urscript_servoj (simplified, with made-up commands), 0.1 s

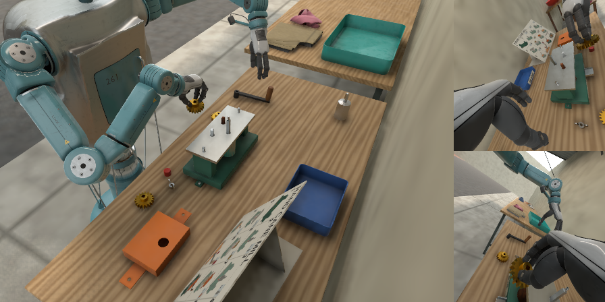R joints 55 18 -56 122 59 -71 13, 347 82 200, -9 28 -96, 30 92 24, 17, tips 15 30 124, 21 61 125, 4 64 125. L joints 104 80 -96 111 -78 55 162, 460 329 223, 0 -1 -100, -70 71 -1, 68, tips 15 -5 124, 21 -88 126, 4 -88 125. Torso joints 308. Base. Camera 851 -625 797, -34 64 -69, 88 48 1
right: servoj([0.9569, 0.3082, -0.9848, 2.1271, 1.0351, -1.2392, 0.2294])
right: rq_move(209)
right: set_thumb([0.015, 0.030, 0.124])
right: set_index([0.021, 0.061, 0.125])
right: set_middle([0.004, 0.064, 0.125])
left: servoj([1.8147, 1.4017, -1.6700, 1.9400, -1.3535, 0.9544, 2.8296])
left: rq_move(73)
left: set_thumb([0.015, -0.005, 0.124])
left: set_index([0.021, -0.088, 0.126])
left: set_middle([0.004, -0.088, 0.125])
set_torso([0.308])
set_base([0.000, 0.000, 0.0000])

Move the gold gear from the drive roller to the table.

right: servoj([0.9938, 0.1911, -1.1307, 2.0682, 0.9126, -1.3165, 0.2487])
right: rq_move(249)
right: set_thumb([0.016, 0.044, 0.120])
right: set_index([0.021, 0.053, 0.122])
right: set_middle([0.004, 0.059, 0.123])
left: servoj([1.8150, 1.4021, -1.6688, 1.9391, -1.3521, 0.9566, 2.8272])
set_base([0.000, 0.000, -0.0001])
